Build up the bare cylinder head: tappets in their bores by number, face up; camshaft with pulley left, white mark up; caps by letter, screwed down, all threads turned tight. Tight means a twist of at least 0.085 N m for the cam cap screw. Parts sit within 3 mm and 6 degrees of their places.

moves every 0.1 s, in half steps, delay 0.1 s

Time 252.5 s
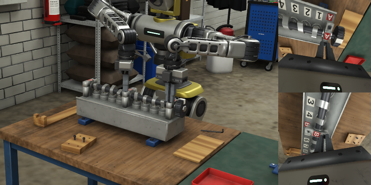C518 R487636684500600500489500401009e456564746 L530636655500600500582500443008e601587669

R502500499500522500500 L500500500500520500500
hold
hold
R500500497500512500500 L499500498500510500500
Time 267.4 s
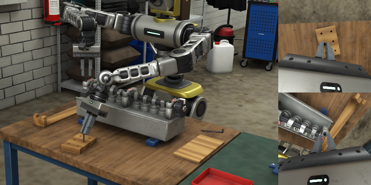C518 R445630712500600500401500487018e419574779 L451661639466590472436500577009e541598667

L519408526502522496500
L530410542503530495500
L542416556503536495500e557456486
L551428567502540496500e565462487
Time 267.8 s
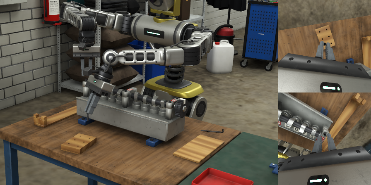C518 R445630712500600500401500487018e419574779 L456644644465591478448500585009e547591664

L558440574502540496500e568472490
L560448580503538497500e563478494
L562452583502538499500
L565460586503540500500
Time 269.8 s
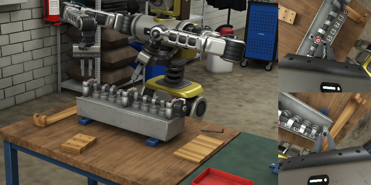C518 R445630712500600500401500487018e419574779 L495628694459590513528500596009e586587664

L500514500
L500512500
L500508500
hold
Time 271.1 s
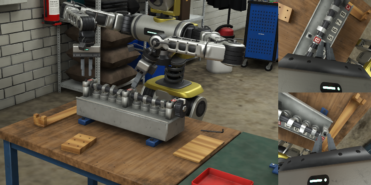C518 R445630712500600500401500487018e419574779 L495635695459590514529498596010e586590663

hold
hold
L502498499
L506486498
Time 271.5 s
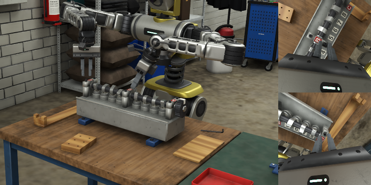C518 R445630712500600500401500487018e419574779 L495635694459590513528499596019e586590664

L513470497500498500500
L516452497503492497500
L515444496506482495500
L509462498515458487500e494472500
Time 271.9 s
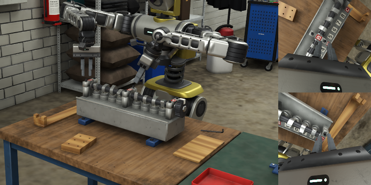C518 R445630712500600500401500487018e419574779 L498626693459591512522497598019e588587664

L500486500524438482500
L496500501524428479500
L496502501523426478500
L496500501522424479500
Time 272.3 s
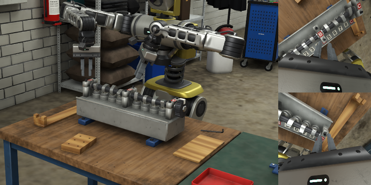C518 R445630712500600500401500487018e419574779 L498624694468594509471481594019e583583663

L495502504520422480500
L497502503519422482500e470480499
L496500501516422481500
L496500501514422483500
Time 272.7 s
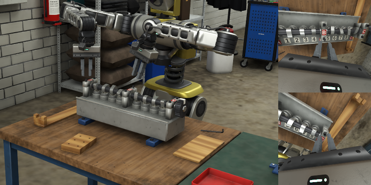C518 R445630712500600500401500487018e419574779 L497625694476597507427478564019e577580663

L496502501511422483500
L497502503510420484500e469478503
L497500503509420482500
L496500501507420484500
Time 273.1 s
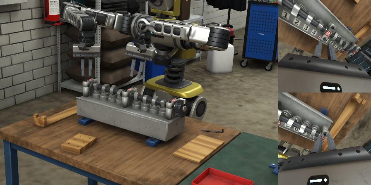C518 R445630712500600500401500487018e419574779 L497625694486599503402486511019e571576663

L496502501504420486500
L496508501501420486500
L497514503500424487500e470482507
L497522503499446490500
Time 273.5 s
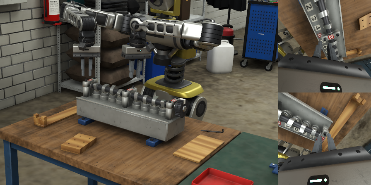C518 R445630712500600500401500487018e419574779 L496627695498600500415498447019e562571664

L498526501499470496500
L500520500499486498500
hold
hold
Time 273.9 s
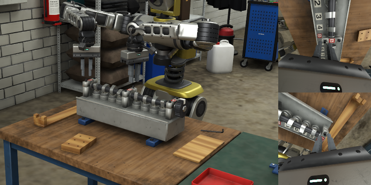C518 R445630712500600500401500487018e419574779 L495630695500600500424500436019e561572664

L500500500
R500502500
R498508501 L500508500
R498516501 L498516501
R497520500 L497520500
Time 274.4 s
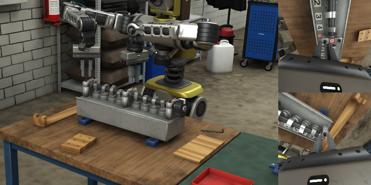C518 R445631712500600500401500487018e418575779 L495631695500600500423500436019e561572664

R500522500 L499520498
R500518500 L500520500
R500514500 L500516500
R500508500 L500508500
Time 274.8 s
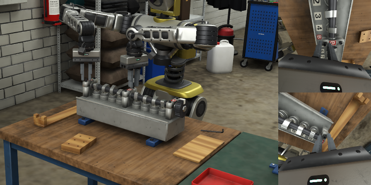C518 R445635712500600500401500487018e418577779 L495636695500600500423500436019e560574664

R500504500
hold
hold
R500500500500500500482 L500500500500500500481
hold
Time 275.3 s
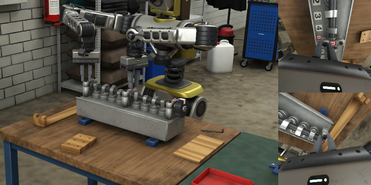C518 R445636712500600500401500487018e418577779 L495636695500600500423500436019e560575664

hold
hold
hold
hold
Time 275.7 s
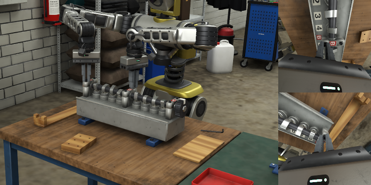C518 R445636712500600500401500487009e418577779 L495636695500600500423499436008e560575664

R500502500500508500500e501492502 L500502500502508499500
R500502500500546500500 L500502500502546499500
R500502500500588500500 L500502500500588500500
R500502500500608500500 L500502500500608500500e503506497
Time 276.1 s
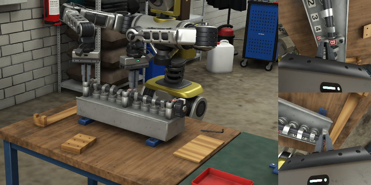C518 R445636712500600500402500520009e418576779 L495636695500600500407500464008e560576663

R500502500500612500500 L500502500500612500500
R500502500500612500500 L500502500500612500500
R500502500500612500500e504486499 L500502500500612500500
R500502500500612500500 L500502500500612500500
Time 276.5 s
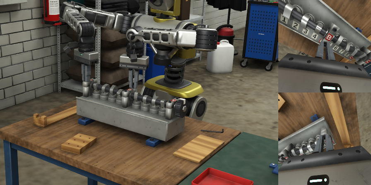C518 R445636712501600500449500586009e419574779 L495636695500600500411500545008e560578663

R500502500501612502500 L500502500500612500500e497508500
R500502500501612502500 L500502500500612500500
R500502500500612500500e506482500 L500502500500612500500
R500502500500612500500 L500502500500612500500
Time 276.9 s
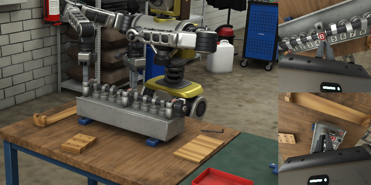C518 R445636712500600500519500598009e419571779 L495636695500600500464500593008e560579663

R500502500500612500500 L500502500500612500500e502504499
R499502498500612500500 L500502500500612500500
R499500498500612500500 L500500500499612498500
R499500498501612502500e509480498 L500500500500612500500
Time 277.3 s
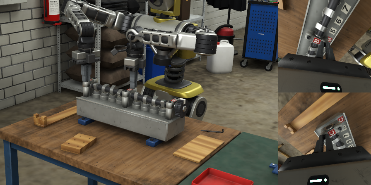C518 R445636712500600500585500552009e421568779 L495636695500600500544500590008e560581662

R499500498501612502500 L500500500500612500500
R499500498498612501500 L500500500500612500500e502502499
R499500498498612501500 L500500500500612500500
R499500498501612502500e513476497 L500500500500612500500
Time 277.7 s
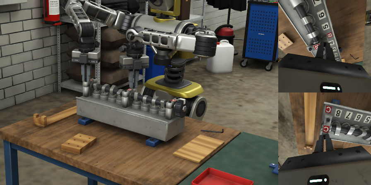C518 R445636712500600500596500472009e422564779 L495636695500600500596500528008e559583662

R499500498501612502500 L500500500500612500500
R499500498500612503500 L500500500500612500500
R497500500498612501500 L500500500500614500500e502506499
R497500500500612500500 L500500500500614500500
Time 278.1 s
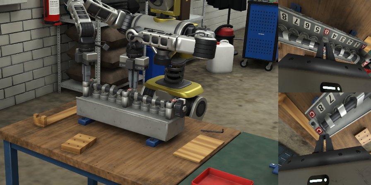C518 R445637712500600500544500410009e425559778 L495637695500600500585500447008e559585662

R497500500501604502510 L500500500500604500510
R497500500501566502506e515480496 L500500500500564500507
R497500500500524500500 L500500500500524500500
R502500499500504500500
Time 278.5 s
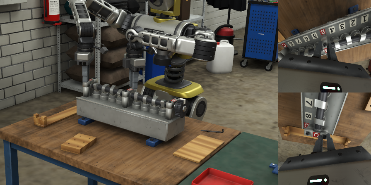C518 R445637712500600500485500401015e428555777 L495637695500600500540500408015e559586662

hold
R501498502 L500498500
R501496502500492500500 L500496500500492500500
R500496500500456500500 L500498500500456500500e503490500
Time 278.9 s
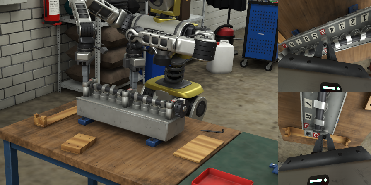C518 R445636712500600500486500401015e428555777 L495636695500600500541500409015e559586662

R500500500500416500500 L499500498500416500500
R500500500500398500500 L499500498500398500500
R500500500500396500500 L500500500500394500500
R500500500500394500500 L501500502500394500500e503490500
